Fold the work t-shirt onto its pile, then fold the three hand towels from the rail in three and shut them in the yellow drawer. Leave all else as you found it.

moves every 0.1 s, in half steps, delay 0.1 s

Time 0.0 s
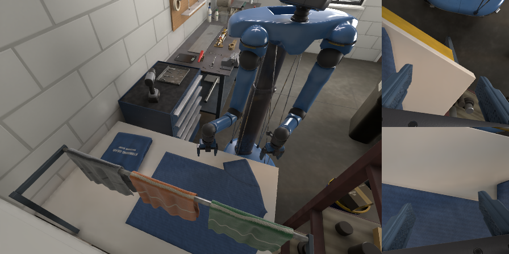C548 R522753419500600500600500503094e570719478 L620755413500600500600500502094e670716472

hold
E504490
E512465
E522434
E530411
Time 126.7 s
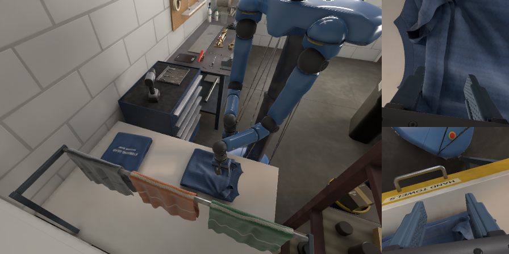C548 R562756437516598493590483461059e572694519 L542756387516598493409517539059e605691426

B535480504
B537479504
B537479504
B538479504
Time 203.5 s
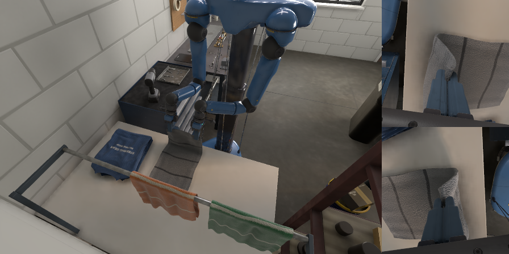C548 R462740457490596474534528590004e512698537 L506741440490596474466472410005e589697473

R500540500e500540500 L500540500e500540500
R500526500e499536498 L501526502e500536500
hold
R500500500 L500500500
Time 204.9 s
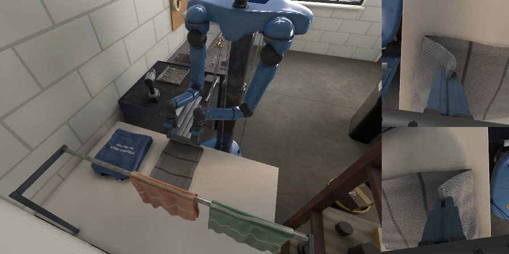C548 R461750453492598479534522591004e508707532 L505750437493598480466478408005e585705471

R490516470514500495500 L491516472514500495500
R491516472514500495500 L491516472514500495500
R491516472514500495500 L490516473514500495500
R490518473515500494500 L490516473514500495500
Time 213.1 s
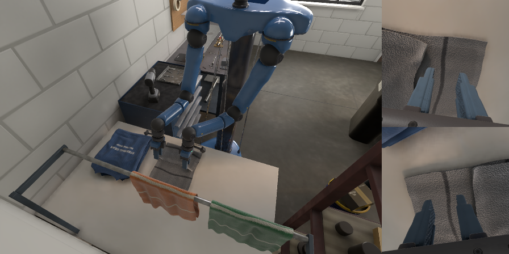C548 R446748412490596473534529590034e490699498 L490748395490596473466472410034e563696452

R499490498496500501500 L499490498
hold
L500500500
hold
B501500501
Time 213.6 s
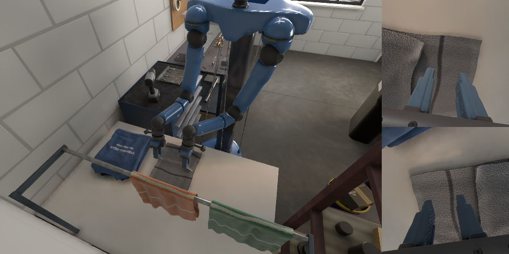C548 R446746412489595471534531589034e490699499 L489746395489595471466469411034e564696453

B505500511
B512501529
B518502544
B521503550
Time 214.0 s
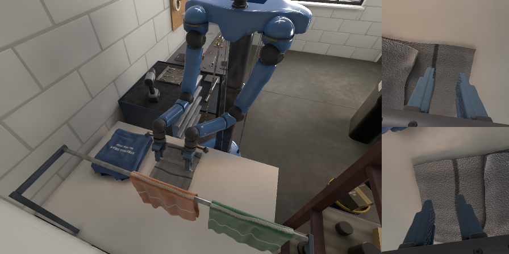C548 R451745403491595470528532590034e490699494 L495745389491595470472469409034e565696451

B520502546
L501502497500500500500 B514501532
L500496504
hold
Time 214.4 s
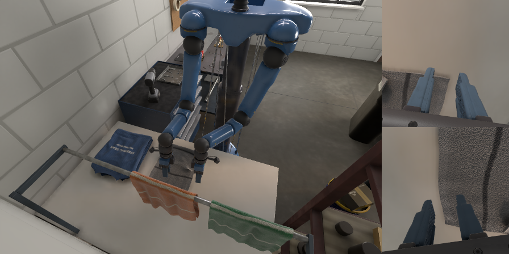C548 R462747381494595470517530594034e491699476 L509747372495595470483470406034e571696444

hold
hold
L501502497
hold
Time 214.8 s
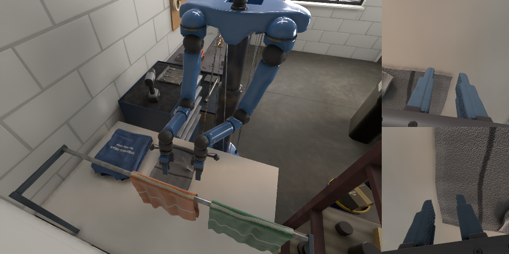C548 R462745384494595469518532593034e491699477 L508745376495595469482469407034e571696445

hold
hold
hold
hold
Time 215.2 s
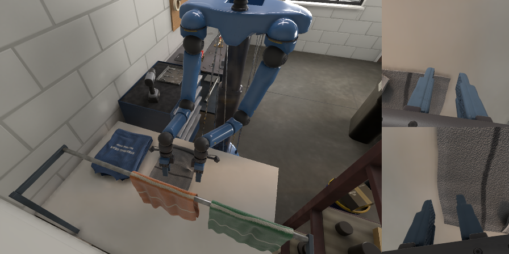C548 R462746383494595469518531593034e491699476 L508746374495595470482469407034e571696445

R499492494494500501500 L498494492496502504500
R496488484488500504500 L496488479491504509500
R495482476481500507500 L493482468485506514500
R494476470475500508500 L492476462482508518500
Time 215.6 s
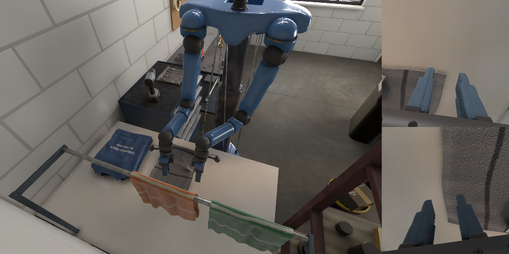C548 R461743380492592461517539590034e491700478 L507744370488592464482462409034e573697445

R494468465470500508500 L489470456478510522500
R492464462469500509503 L488466453476512523500
R491460460467500510500 L488462448473510522500
R491458460467502510500 L488460448470510521503
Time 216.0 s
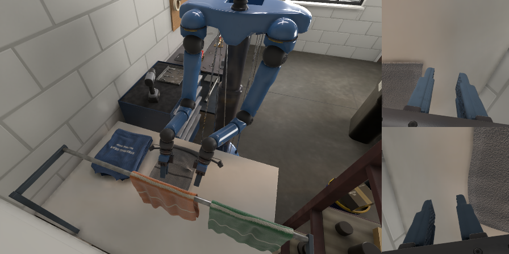C548 R460737373487582444514558581034e492701480 L505737361472583452482446418034e577699446

R491458460469502509500 L490462449471510519500
R491456460467500510500 L489458450470510517500
R493454463467500510500 L489454452469510518500
R494454465467500510500 L491454455469508518500
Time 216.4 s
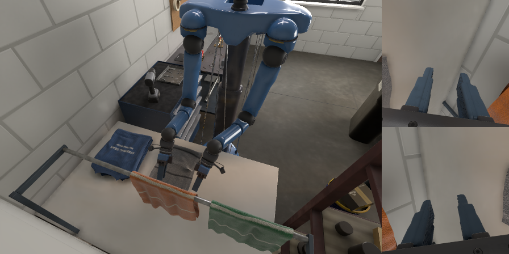C548 R458726363480562424509578561037e493702483 L502727349455563436486425435037e580700446

R495452467467500510500 L493454459468508516500
R497452470469500509500 L493454463467508514500
R498450474469500509500 L497452466467506514500
R499450476467502510500 L498452470467504514500
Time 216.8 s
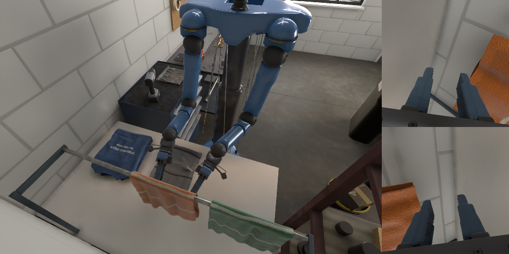C548 R457717357477543413504590543037e494702484 L501718341446543427492412454037e582700446

R501448479466502508500 L499450476466504512500
R500446482468500507500 L501448479466504512500
R501446484469500509500 L502448481466502512500
R501444484469500509500 L502446481466500512500
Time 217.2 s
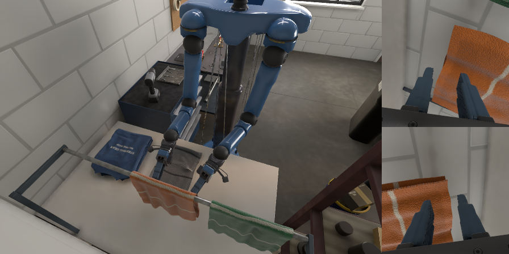C548 R457705352475519405498598520037e494703484 L501707335441518421500402478037e583700446

R502442486468500507500 L500444482466500512500
R502442486468502507503 L501444484465498511503
R502442486469502509500 L504442485465496511500
R502438486467500510500 L504440485465496511500
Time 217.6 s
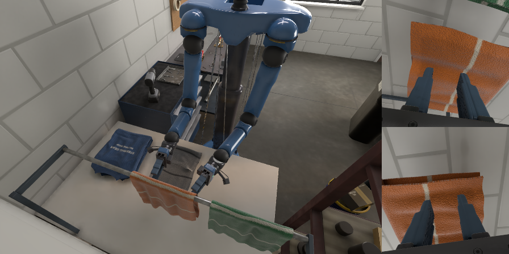C548 R457693349473494404492600496037e494702483 L501695332441492419508400504037e582700444

R503438487468500507500 L504440485468494512500
R504438489468500507500 L505440487468492512500
R504436491468502507500 L505438488466492512500
R505438493468502507500 L504438491468490512500
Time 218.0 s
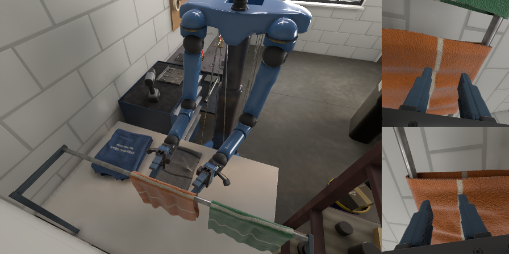C548 R458677346474466410485594469040e493700476 L502680328448463423517407533040e579696438

R506440495470502506500 L506442495470490511500
R504446496474500506500 L505448497474490511500
R504456498480500505500 L505458497479492508500
R502468499484500504500 L504468498485494505500
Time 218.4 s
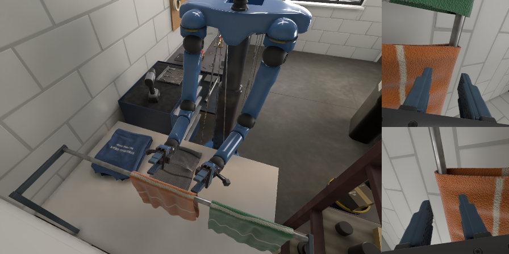C548 R459667345475449418481586452040e493697471 L503669327456446428520416551040e576694434

R503482501 L502482499
hold
hold
hold
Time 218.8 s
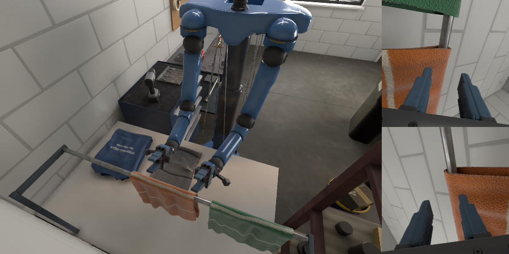C548 R459663345476444421481583448040e492696469 L503666327458442430520419555040e574692432

hold
hold
R499500498
R500500496 L500500500
hold
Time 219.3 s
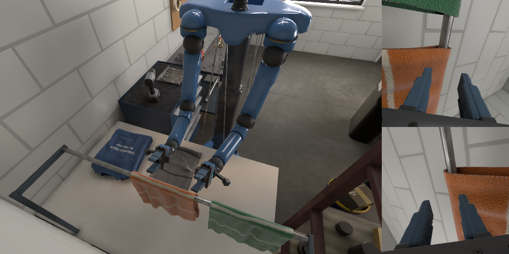C548 R459664345476444420481583448040e492696469 L503666327458442430520419555040e574692432

hold
hold
R501502502 L500502500
R501510502e500510500 L500510500e499508498
R500522500e500524500 L500520500e499522498
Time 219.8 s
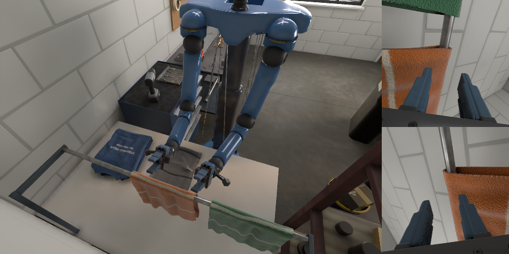C548 R459665344476444421480583448040e492697469 L503667327458442430520419555040e574693432

R500532500e500534500 L500532500e500534500
R500540500e500538500 L500540500e499538498
R500548500e500540500 L500550500e499538498
R500548500e499540498 L500548500e499538498
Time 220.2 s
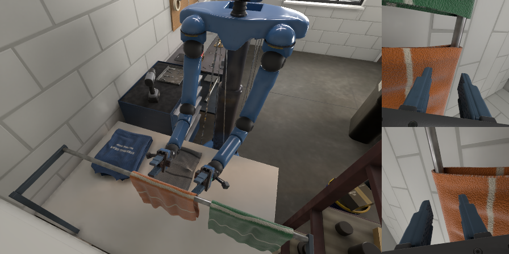C548 R459674344476444420481583448040e492705469 L503677327458442430520419555040e574700432

R500540500e499540498 L501540502498500501500e499538498
R501536502e500540500 L501538502e499540498
R501538502e500540500 L500540500e500540500
R500538500e500540500 L500536500e500540500
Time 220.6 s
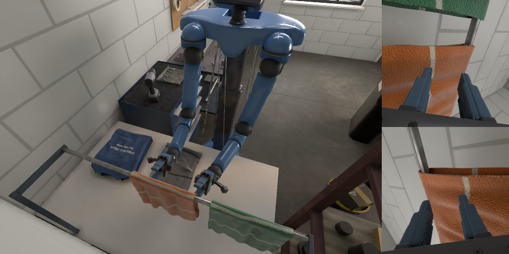C548 R459683344476444421481583448040e492714469 L503686327459441430521419555040e574709432

R500538500e499540498 L500536500e501540502
R500540500e500540500 L500540500e501542502
R501542502e500542500 L500542500e500542500
R501540502e500542500 L501540502e501542502
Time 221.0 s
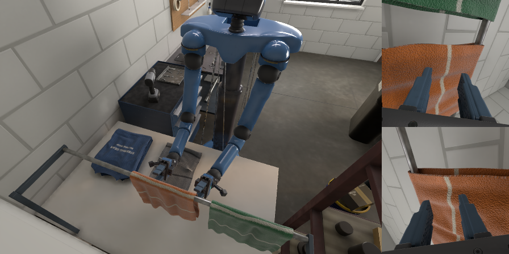C548 R459691344476444420481583448040e492720469 L503694327459442430521419555040e574716432

R500538500e500540500 L501538502e501542502
R500538500e499540498 L500538500e500540500
R500538500e500540500 L500540500e500540500
R500538500e500540500 L500538500e500540500
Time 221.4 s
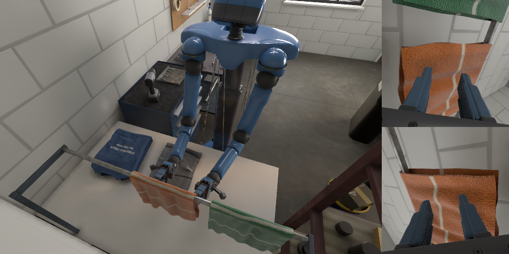C548 R459700344476444421481583448040e492729469 L503703327459441430521419555040e574725432

R500540500e500540500 L500540500e501542502
R501540502e500542500 L500538500e501542502
R501534502e500542500 L500534500e501542502
R500522500e500536500 L501524502e501538502
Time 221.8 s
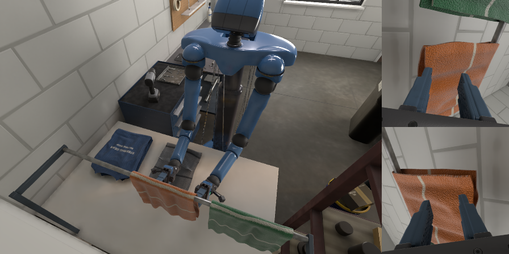C548 R459709344476444420481583448040e492739469 L503712327459441430521419555040e574734432

R500512500e499520498 L501512502e501522502
hold
hold
R496500493 L499500494
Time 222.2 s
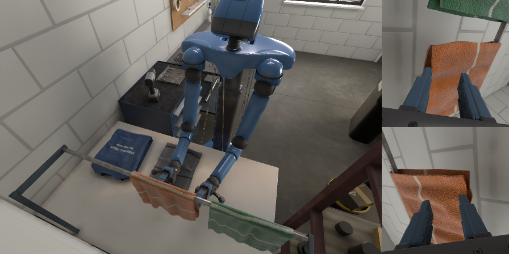C548 R459711344476444421481583448040e492743469 L503714327459441430521419555040e574739432

R490500480 L496500484
R485500470 L492498475
R482500464 L490496471
R485500465 L493492472
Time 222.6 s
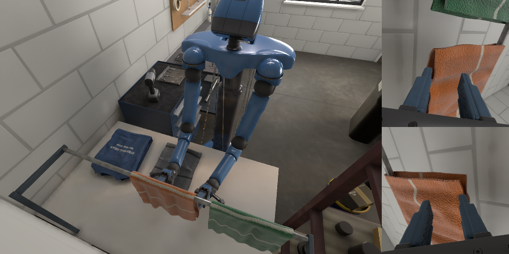C548 R456711338476444421481583448040e490739462 L502713322459441430521419556040e571736427

R488498470500500500497 L492490475500500500497
R489498479 L493490481500500500497
R492496484 L495488485
R495494489 L496488488
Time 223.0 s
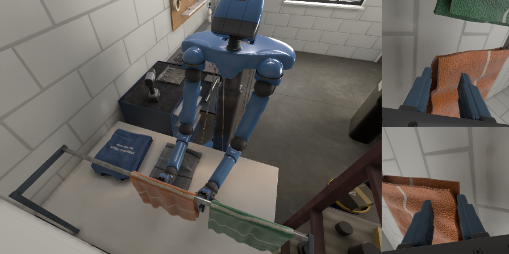C548 R454711333476444421481583448037e488736457 L500712317459441430521419556040e569732423

R496488493 L496486491
R496484493 L496486493
R498482492 L499484494
R498484492500500500497 L499484494
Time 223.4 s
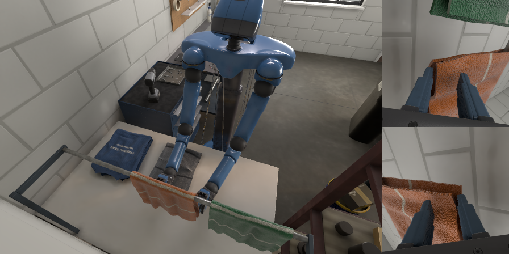C548 R453708331476444421481583448037e488734455 L499708315459441430521420556037e568730421

R498486492 L496486493502500499497
R496490491 L496488493
R496492491500500500490 L497492495500500500490
R497498495500500500490 L500500496
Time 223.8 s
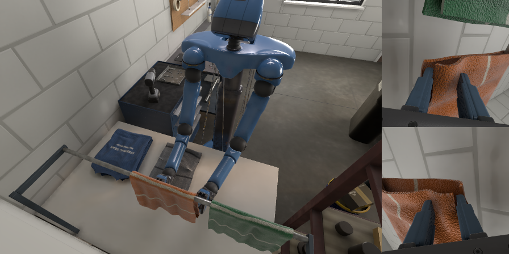C548 R452705329476444421481583448027e487731452 L499706314458442430521419555037e568729420

R498504496500500500490 L500504496
R498508496500502500490 L498506496500500500490
R500508496500502500492 L498506496500500500490
R500506496500500500493 L498506496500500500491
